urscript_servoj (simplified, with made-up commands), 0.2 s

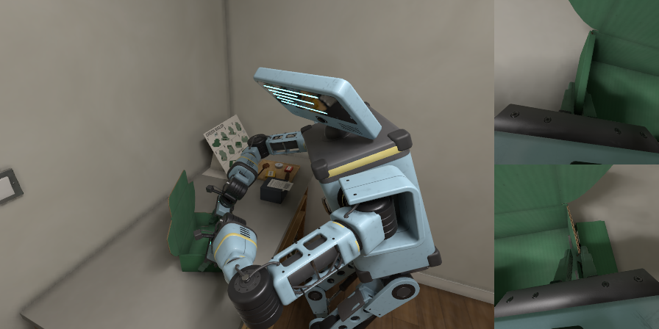R joints 100 26 -97 105 38 -86 79, 548 -110 44, 56 -15 -82, 4 -98 20, 17. L joints 95 35 -94 111 36 -78 86, 534 136 27, 54 3 -84, 5 -100 -1, 9. Torso joints 422. Base. Camera 304 798 754, 9 -89 -44, -100 -8 -2
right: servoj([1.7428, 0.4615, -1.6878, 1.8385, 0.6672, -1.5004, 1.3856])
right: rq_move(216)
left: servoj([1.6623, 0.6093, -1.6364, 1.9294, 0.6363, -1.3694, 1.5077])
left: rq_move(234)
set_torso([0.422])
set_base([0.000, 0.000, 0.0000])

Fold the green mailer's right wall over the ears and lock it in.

right: servoj([1.7897, 0.4980, -1.6317, 1.8586, 0.7924, -1.4849, 1.3538])
right: rq_move(203)
left: servoj([1.6420, 0.5997, -1.6548, 1.9144, 0.5788, -1.3614, 1.5360])
left: rq_move(255)
set_base([0.000, 0.000, 0.0003])
